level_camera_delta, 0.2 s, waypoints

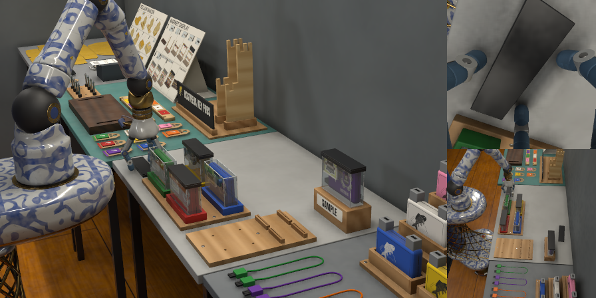R -262 766 1930, 0 100 0, 92 0 39, 79, tips 0 -47 146, 41 24 146, -41 24 147. Base. Camera 780, -1 35 94, 100 4 0

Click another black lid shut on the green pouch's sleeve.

R499500501500500500477t500512500i490494500m510494500 B500500500
